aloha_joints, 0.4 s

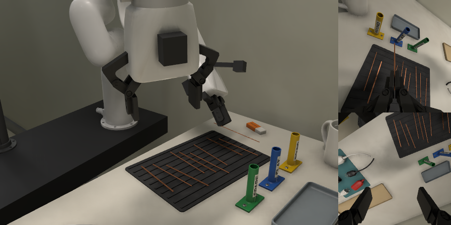R joints 11 16 24 86 -3 78 -111, 530 -25 244, -1 7 -100, 56 83 5, 89. L joints -21 -21 33 156 110 18 -77, 472 270 102, 66 -29 -69, 4 -91 41, 2. Camera 825 -405 445, -55 73 -41, 80 60 0
[-0.363, -0.359, 0.579, 2.731, 1.917, 0.313, -1.337, 0.02, 0.194, 0.284, 0.424, 1.498, -0.048, 1.355, -1.938, 1.00]

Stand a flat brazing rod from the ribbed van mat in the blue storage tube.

[-0.250, -0.350, 0.348, 2.646, 1.431, 0.395, -0.280, 0.00, 0.194, 0.284, 0.424, 1.498, -0.048, 1.355, -1.939, 1.00]
